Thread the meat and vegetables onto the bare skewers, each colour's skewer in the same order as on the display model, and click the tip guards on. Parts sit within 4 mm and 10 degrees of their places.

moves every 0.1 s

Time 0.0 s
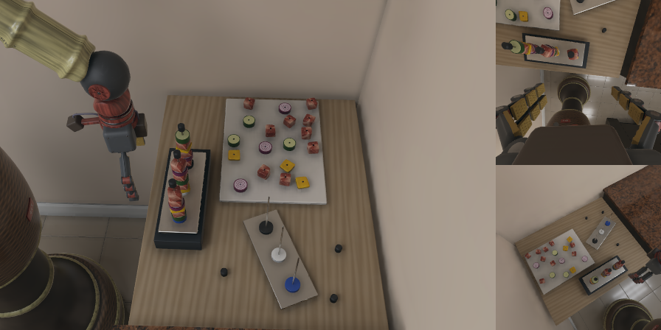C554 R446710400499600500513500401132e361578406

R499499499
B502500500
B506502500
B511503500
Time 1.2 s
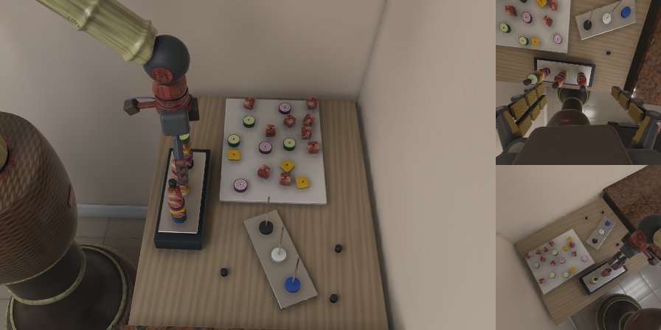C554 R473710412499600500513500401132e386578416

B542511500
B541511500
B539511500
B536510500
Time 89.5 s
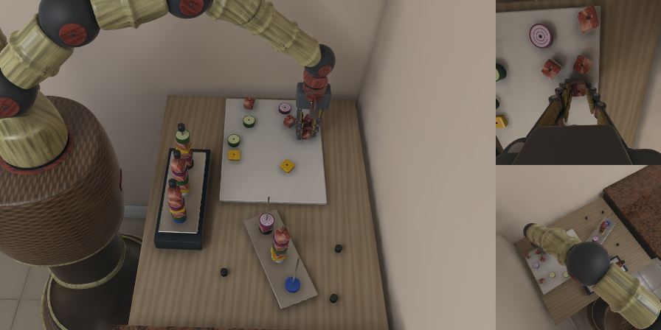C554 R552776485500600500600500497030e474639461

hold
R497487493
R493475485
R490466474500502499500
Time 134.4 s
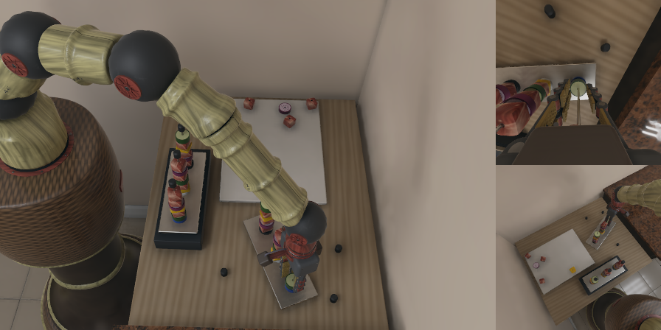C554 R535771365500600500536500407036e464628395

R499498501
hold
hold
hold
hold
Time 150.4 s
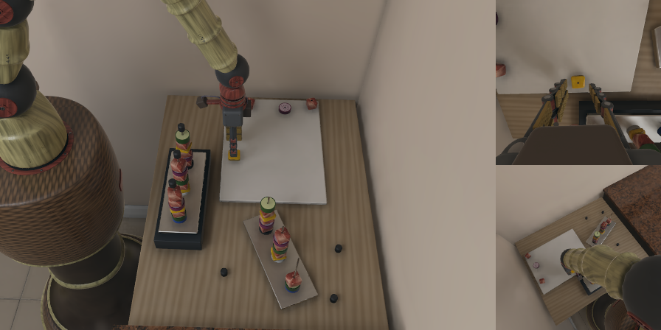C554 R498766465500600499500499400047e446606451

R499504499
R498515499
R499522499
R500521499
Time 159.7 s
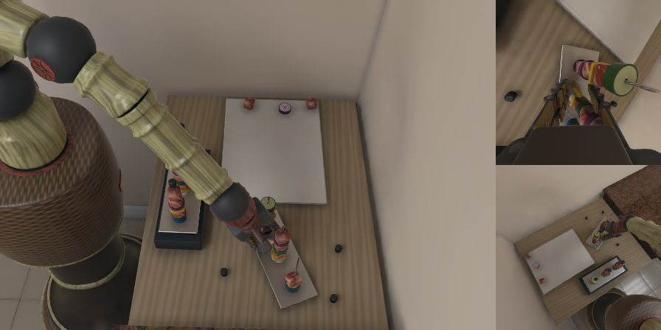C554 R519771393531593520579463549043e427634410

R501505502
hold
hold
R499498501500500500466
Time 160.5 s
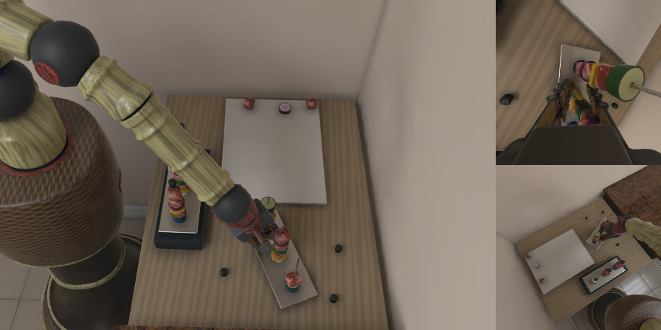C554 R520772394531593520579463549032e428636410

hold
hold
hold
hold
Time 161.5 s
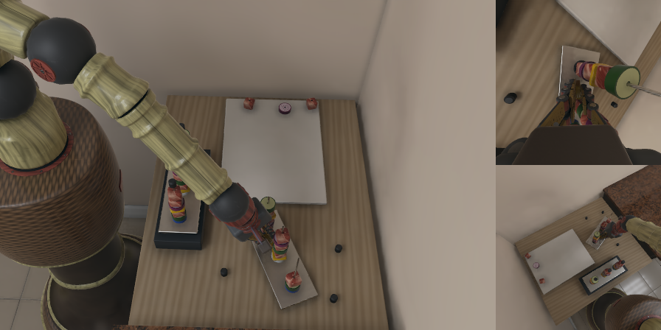C554 R519770393531593520579463549010e425634411

R486487497500502501500e491493502
R489490496500508502500
R491494495499513503500
R491497494498516503500
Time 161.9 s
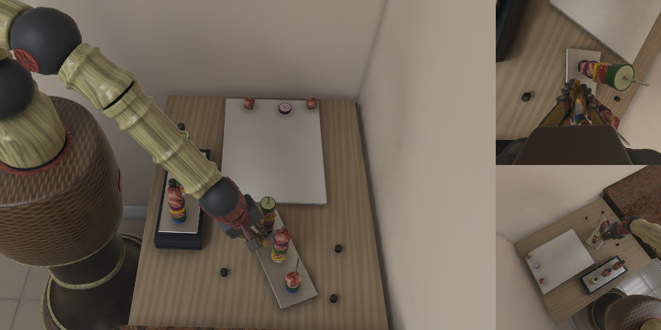C554 R514766391531594516584465541010e422630412

R491497493498517503500
R492496493498517503500
R492496493498517503500
R493497492498517502500
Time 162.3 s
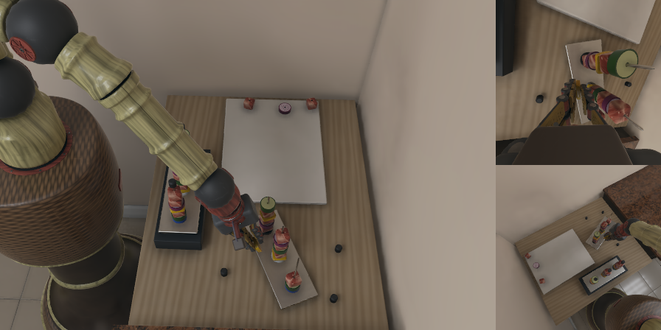C554 R511765388530595506593469520010e421626413

R494498492498517502500
R496498491498517502500
R497498490498517501500
R497498490498517500500
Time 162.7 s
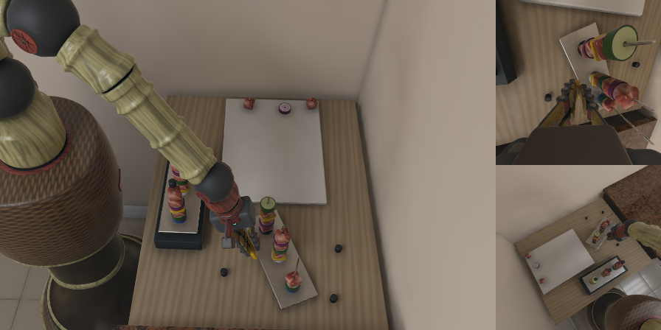C554 R509765384528596496596472497010e423622414

R498498490498517500500
R500499490497517500500
R501499490497517499500
R501500491497517498500
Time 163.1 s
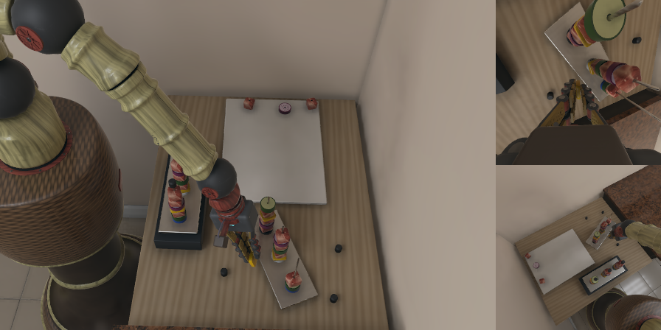C554 R510765380527595486592471476010e425622414

R501499490498517498500
R502498490498517498500
R502499491497518497500
R502500491497517497500
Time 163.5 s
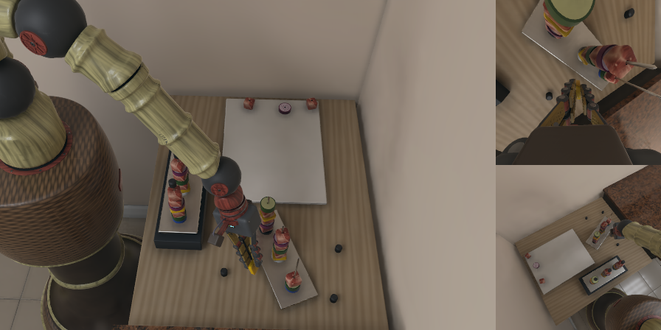C554 R511766375525594476583467455010e424625416

R501499491497517497500
R502499490497517496500
R501501491497517495500
R502501491497516495500
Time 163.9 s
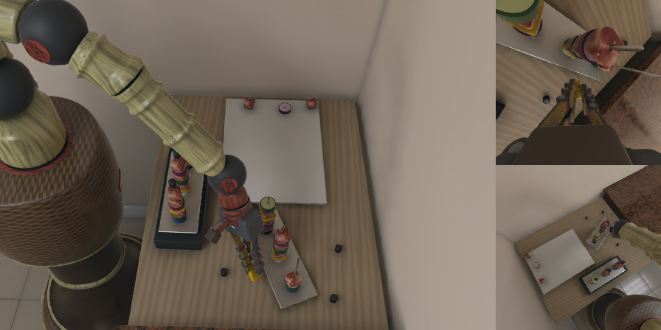C554 R512766371523591467568460438010e423631417

R502502492496516495500
R502503492496516494500
R501503492496516494500
R501504493497516493500
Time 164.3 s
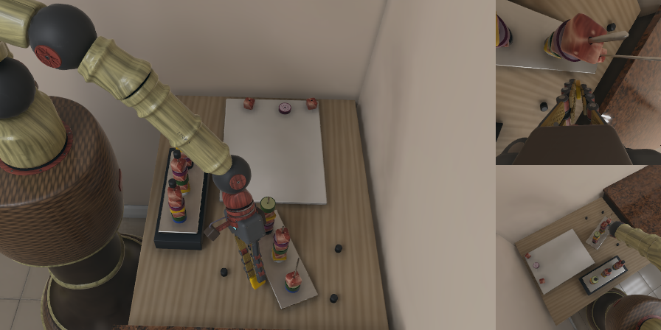C554 R513768367521588457549452427010e426634418

R500505495497515493500
R500507495497512494500
R501506496498508496500
R499504498499505498500
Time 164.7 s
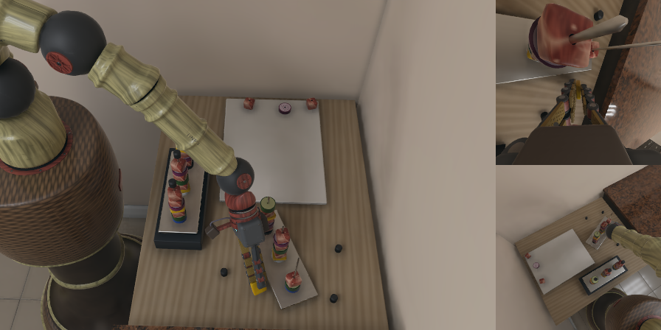C554 R514772365519584450531446422010e429638418

hold
hold
hold
R499502500
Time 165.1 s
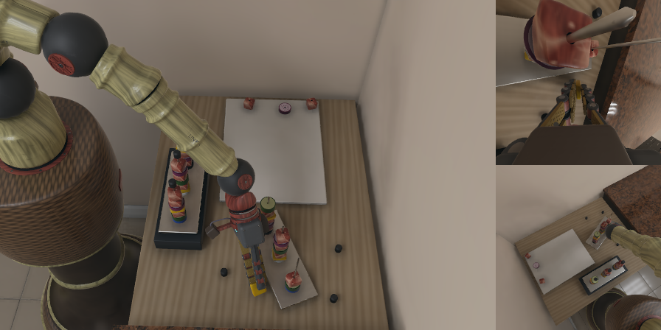C554 R514772365519584449529446421010e430638418

R500506500
R500507500
R499503501500499500520
R498500501
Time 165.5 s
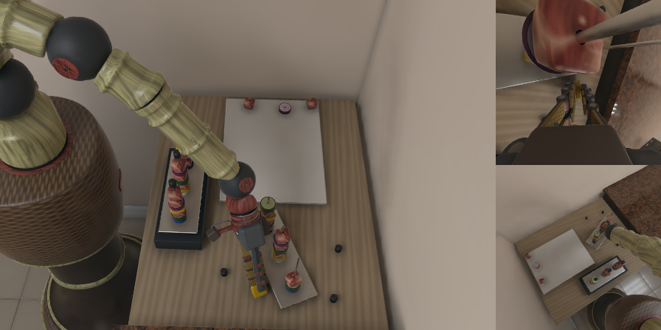C554 R514775365519584449530446421010e431640418

Re523485496
hold
hold
hold
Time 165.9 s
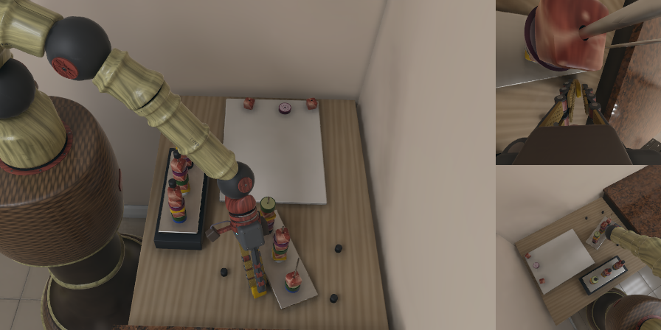C554 R514775365519584450530446421019e431640418

hold
hold
hold
R497498504
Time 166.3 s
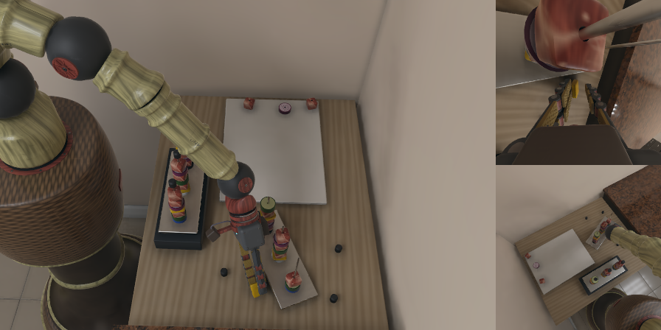C554 R514775365519584450530446421030e431640418

R496498508
R495498511
R495497512
R495493512501500500500
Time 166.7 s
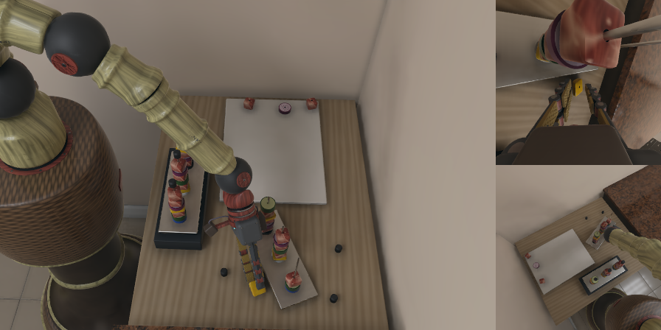C554 R513775369520584450530446421030e430638419

R495490510504500502517
R497488505510500504500
R499487499515500506500
R501489493518500507500
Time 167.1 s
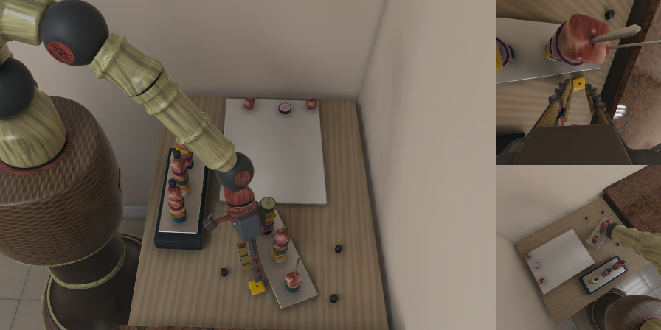C554 R511770371515590460532457416031e433630417

R502492490518500507500
R502495488518500507500
R502497488518500507500
R501498488518500506500
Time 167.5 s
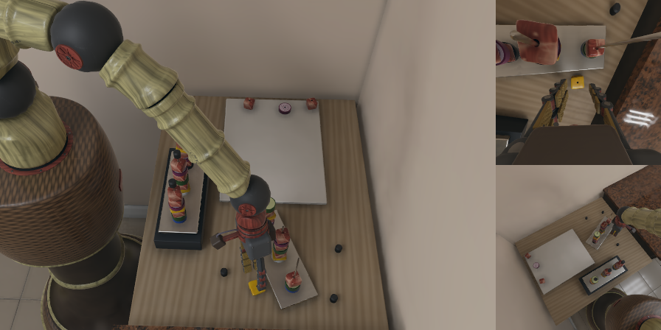C554 R513769366505599485535484408047e441624405

R501499490516500505500
R500498495510500503500
R500498499
hold
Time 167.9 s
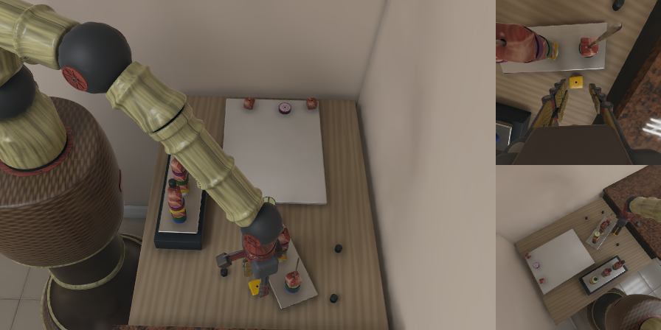C554 R513769363500600500536500407047e445626398

R498498502500500500500
hold
hold
hold
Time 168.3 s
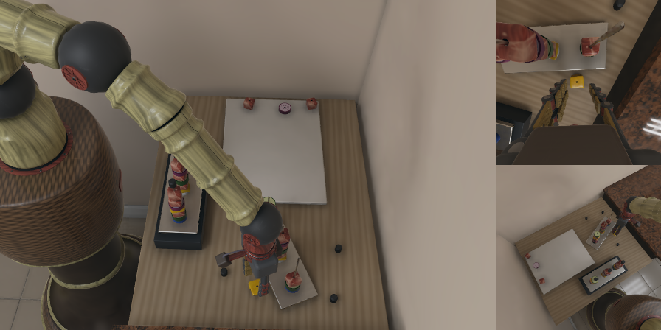C554 R513769364500600500536500407047e445627398

hold
R499509503500499500500
R499519505499498500500
R498523504499498500500
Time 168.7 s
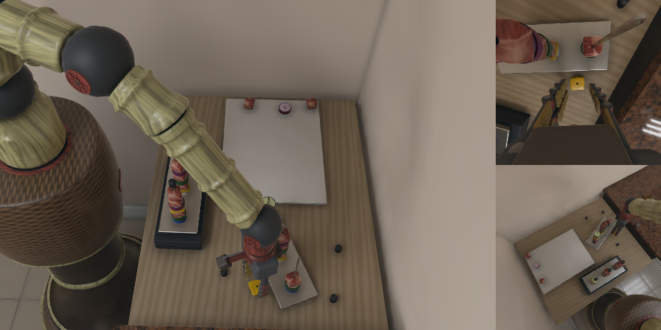C554 R513773364500600500537500407047e446629397

R499518502500499500484
R499511500
R499504500500500499500
hold
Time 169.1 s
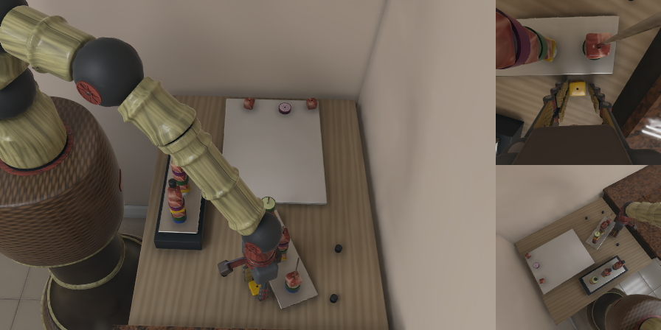C554 R513779364500600500538500407041e448633397

hold
hold
R499498501
hold
hold
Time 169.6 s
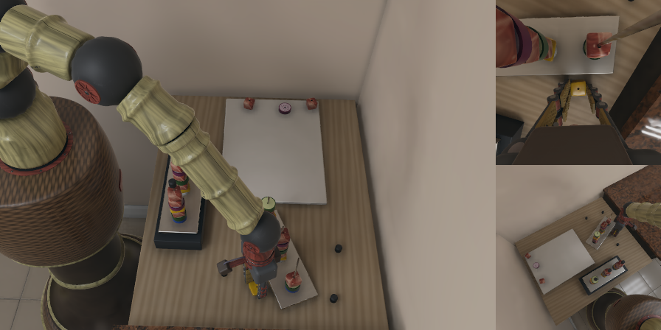C554 R513779365500600500538500407034e448633397

R499486501
R499473501
R500460501
R500457501
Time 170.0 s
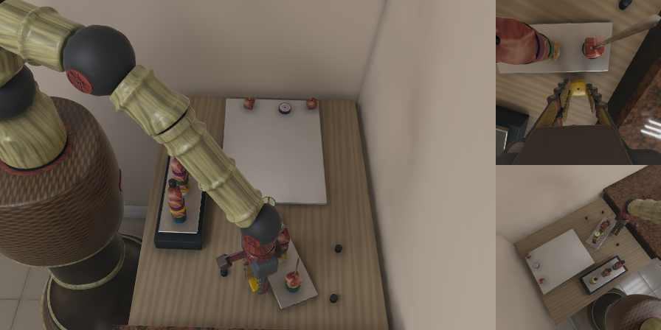C554 R513770365500600500538500407034e445627398

R504455500500501500500
R506456501
R509457501
R510457501
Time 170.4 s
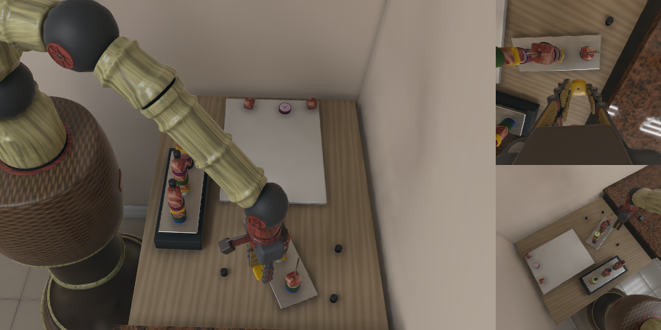C554 R516752365501600500537499407034e441617401

R510457501500501501500
R511457501
R515463502
R520470502
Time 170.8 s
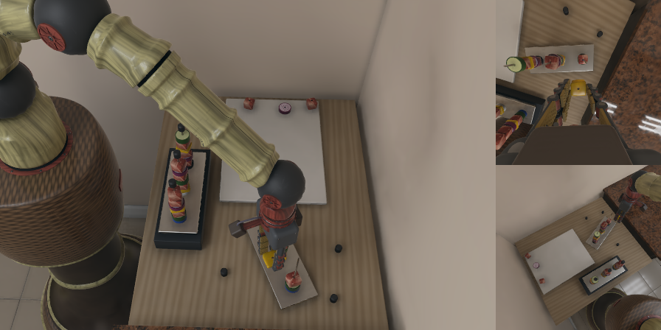C554 R522736365500600500536500407034e440611403

R525482502
R528493501501501500500
R524503501
R517507501
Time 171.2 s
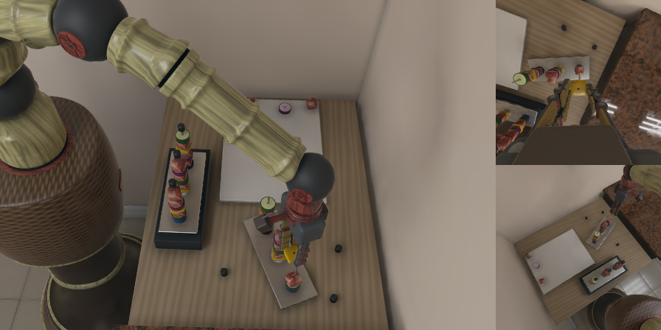C554 R533732365499600501535501406034e447615402

R507504502
hold
hold
hold
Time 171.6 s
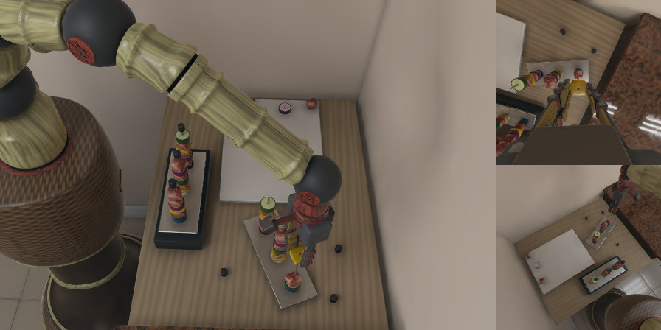C554 R535734365500600501535501406034e448616402

hold
R499500501
R498501501
R498502501
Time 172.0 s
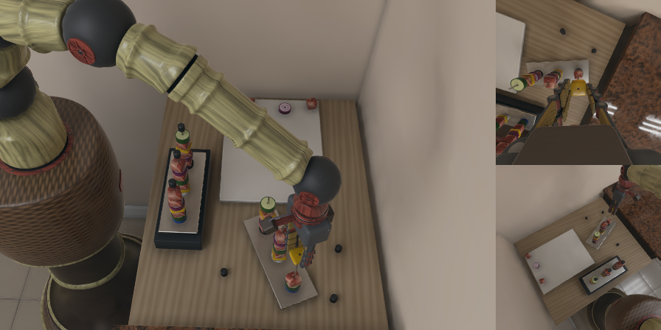C554 R535734365500600501535501406034e448617402

R498502501
R499503501
R499504501
R499504501
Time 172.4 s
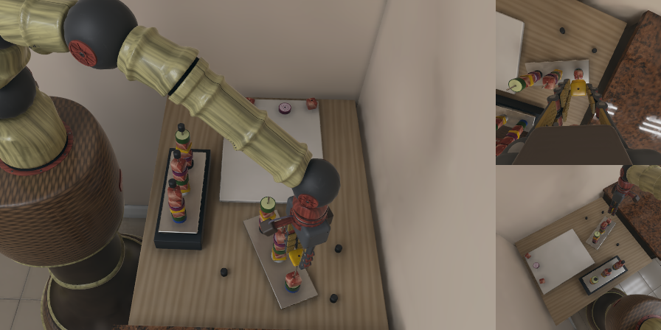C554 R535736365500600501535501406034e449617401

R498503501
R498501501
hold
hold
hold
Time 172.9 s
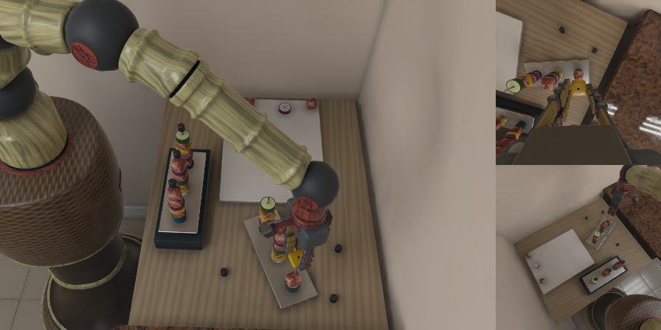C554 R535738365500600501535500406034e449618401

hold
R499509501
R499521501
R498533501
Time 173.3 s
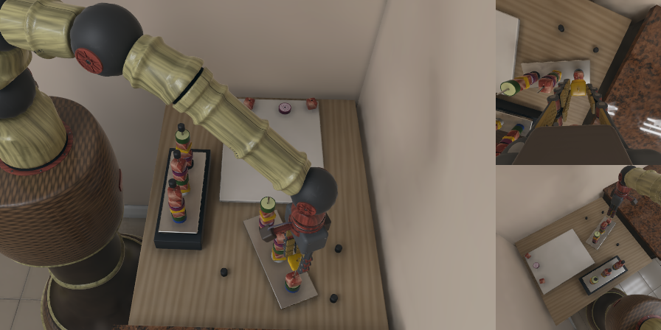C554 R535744365500600501535501406034e450620401

R499536501499500499500
R498537501
R498533501
R498525501
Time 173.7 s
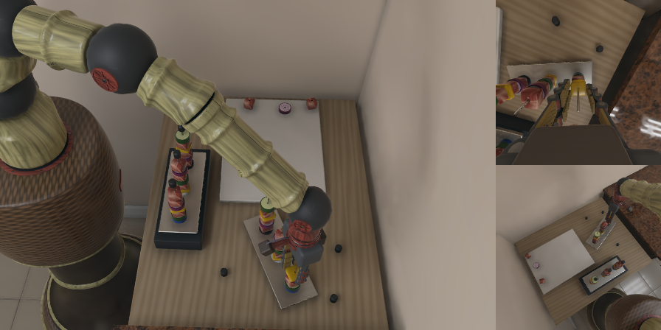C554 R535760365500600500535500406034e454628399

R498517501500500500511
R499507501
Re501510501
hold
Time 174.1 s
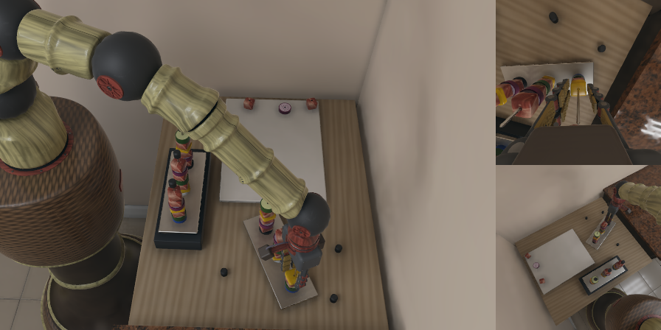C554 R535763365500600500535500406042e456631398

hold
hold
hold
hold
R499485501
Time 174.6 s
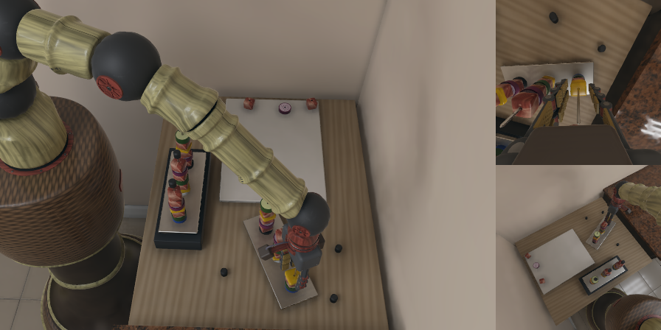C554 R535763365500600500535500407045e456632399

R499471501
R499455500
R497448501e490479505
R498444502e488478506
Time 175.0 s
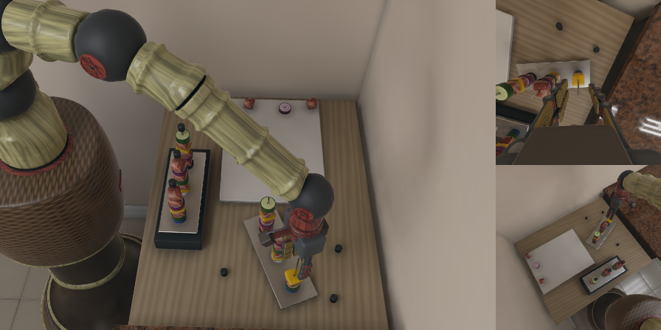C554 R535745365500600500535500406045e451623400

R499446507500500500506e490480508
R500458523
R500474540
R499493551
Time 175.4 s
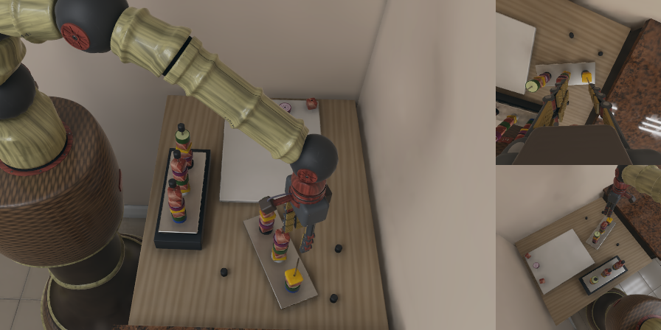C554 R535730376501600500535499406047e446614407

R500505554
R499512555
R500512554
R499512553
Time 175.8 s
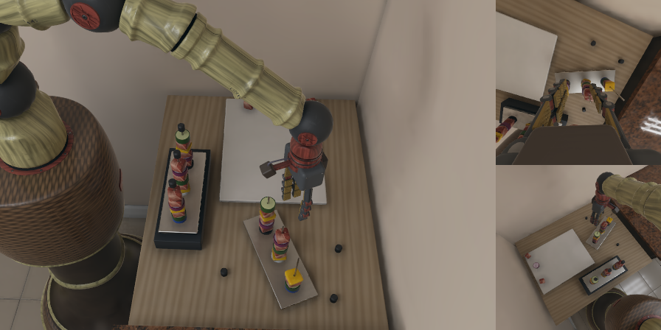C554 R536735399500600499535499406051e446612416

R498512554
R500511554
R500511554501500500500
R499513553
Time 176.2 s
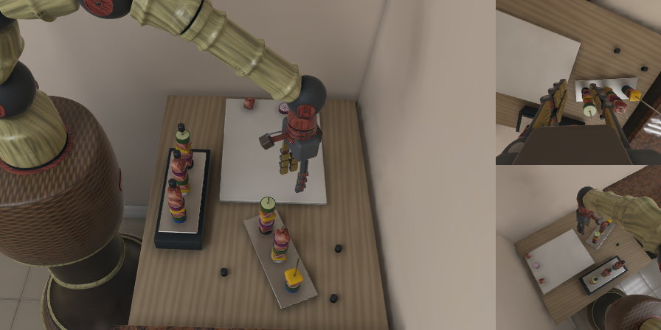C554 R536741421500600499535499406051e447613426

R500513553
R500512553
R500512553
R499512553
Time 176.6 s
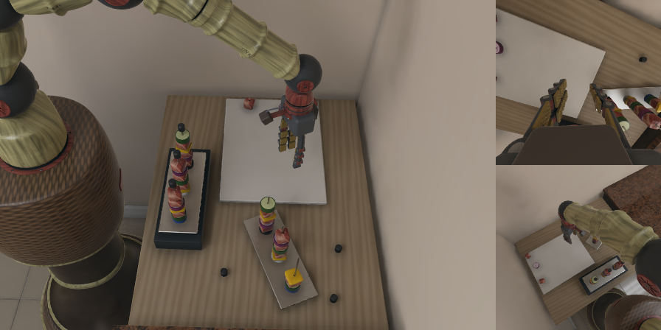C554 R536747444500600499535499406051e450616436

R499512553
R499512553
R500512552
R500512552
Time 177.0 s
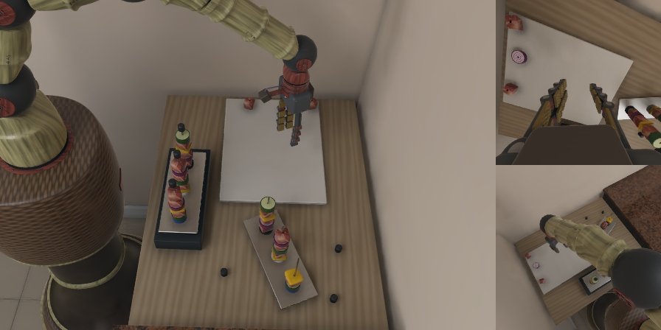C554 R536753466500600499535499406051e452620447

R500512552
R500512552
R500511552
R500511551
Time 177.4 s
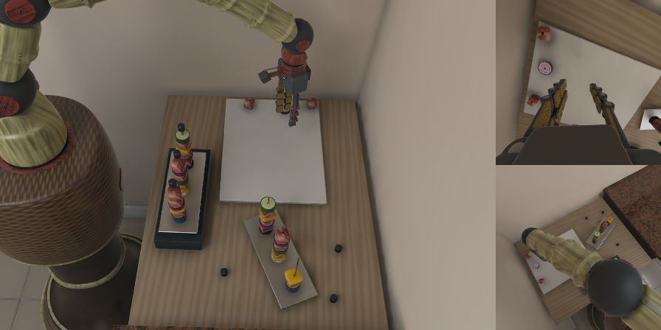C554 R537759489500600499535499406051e455626459

R499512550
R500512547
R500511542
R500509530
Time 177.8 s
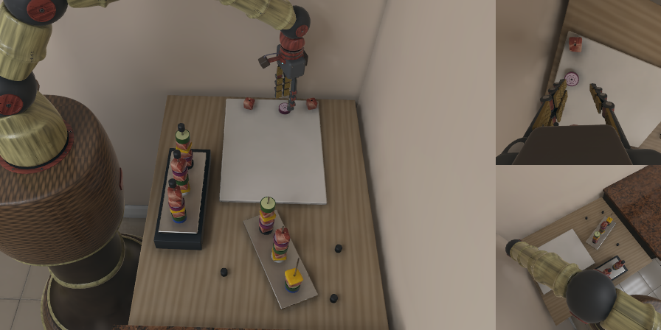C554 R537764508500600499535499406051e458634470

R499507518
R499503507
hold
R499498499501500500500
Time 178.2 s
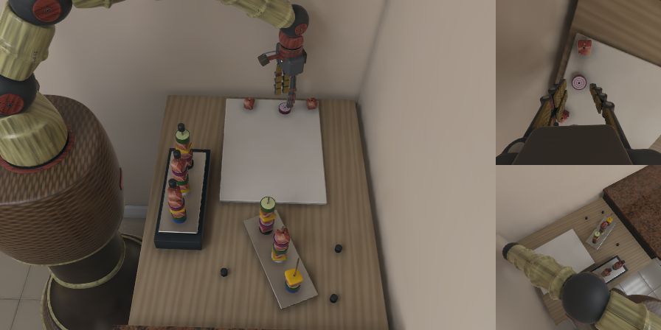C554 R537766512500600499535499406051e458637472

R499498499
R499500499
R499509498
R500518498
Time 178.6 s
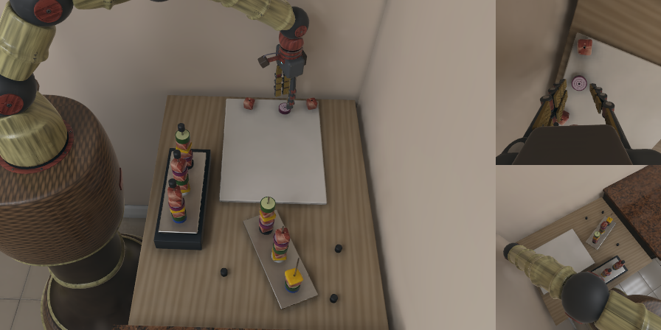C554 R537769512500600500535500406051e459638473

R500522498
R500518499500500500483
R498510498
R498503498
